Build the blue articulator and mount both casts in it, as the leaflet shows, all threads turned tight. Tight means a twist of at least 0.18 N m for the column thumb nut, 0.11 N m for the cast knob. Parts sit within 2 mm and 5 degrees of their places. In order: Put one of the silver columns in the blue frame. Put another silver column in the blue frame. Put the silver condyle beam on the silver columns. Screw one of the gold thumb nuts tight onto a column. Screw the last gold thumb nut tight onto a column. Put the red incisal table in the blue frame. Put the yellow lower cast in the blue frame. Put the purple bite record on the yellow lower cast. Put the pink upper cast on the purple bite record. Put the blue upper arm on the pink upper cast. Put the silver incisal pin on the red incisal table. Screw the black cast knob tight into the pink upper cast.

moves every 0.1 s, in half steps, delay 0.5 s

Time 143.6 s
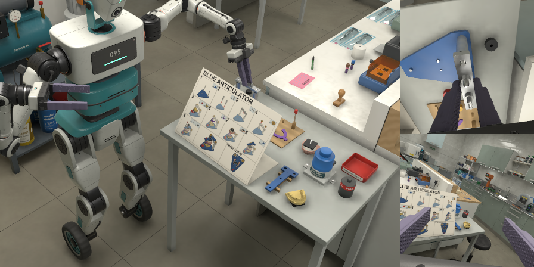C541 R424749576599507511512477403128e341814590 L573827719528592473568500573023e495759784

hold
hold
hold
L500500500500500500500
hold
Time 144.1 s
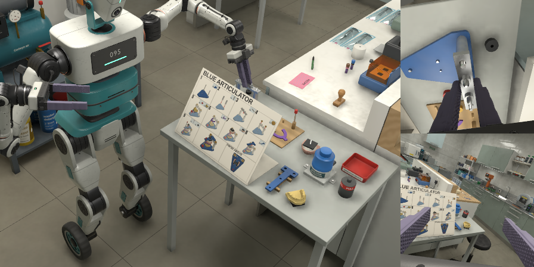C541 R424749576599507511512477403128e341814590 L573828719529592473568500573023e495759784

hold
hold
L500478500
L500454500
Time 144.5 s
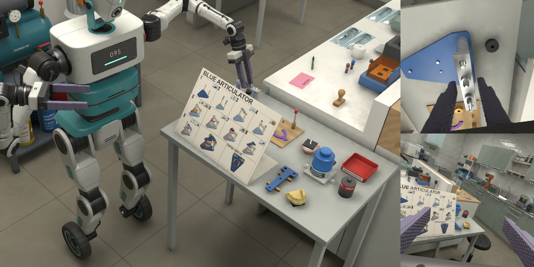C541 R424749576599507511512477403128e341814590 L573829718528592473568501573037e495759784

L503444492501494504500e513504494
L511446481499484508500
L528464457500464517500
L539486438499446527500
